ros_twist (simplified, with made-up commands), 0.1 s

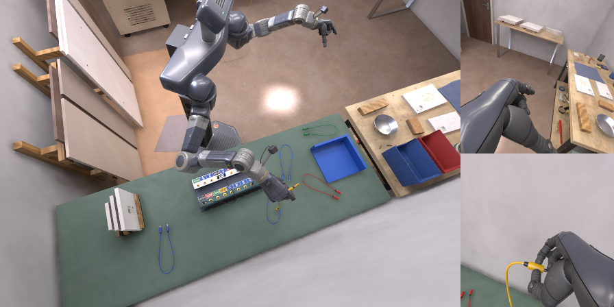R 572 -472 1310, 62 22 -76, 67 -66 35, 2, tips 18 34 106, 19 56 108, 6 45 63, -10 43 56, -22 42 51. L 560 429 1279, 73 -23 -64, -30 -95 0, 72, tips 15 13 123, 15 -106 124, 6 -43 74, -10 -41 66, -22 -39 59. Base. Camera 397 -697 2131, -12 33 -94, 93 36 1

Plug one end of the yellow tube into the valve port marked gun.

right_twist: {linear: {x: -0.002, y: 0.142, z: 0.144}, angular: {x: -0.34, y: -0.27, z: 0.34}}
right_gripper: {position: 0.000}
right_thumb: {thumb_x: 0.000, thumb_y: 0.000, thumb_z: 0.000}
right_index: {index_x: 0.000, index_y: 0.000, index_z: 0.000}
right_middle: {middle_x: 0.000, middle_y: 0.000, middle_z: 0.000}
right_ring: {ring_x: 0.000, ring_y: 0.000, ring_z: 0.000}
right_little: {little_x: 0.000, little_y: 0.000, little_z: 0.000}
left_twist: {linear: {x: 0.000, y: 0.000, z: 0.000}, angular: {x: 0.00, y: 0.00, z: 0.00}}
left_gripper: {position: 0.072}
left_thumb: {thumb_x: 0.000, thumb_y: 0.000, thumb_z: 0.000}
left_index: {index_x: 0.000, index_y: 0.000, index_z: 0.000}
left_middle: {middle_x: 0.000, middle_y: 0.000, middle_z: 0.000}
left_ring: {ring_x: 0.000, ring_y: 0.000, ring_z: 0.000}
left_little: {little_x: 0.000, little_y: 0.000, little_z: 0.000}
cmd_vel: {linear: {x: 0.000, y: 0.000}, angular: {z: 0.00}}
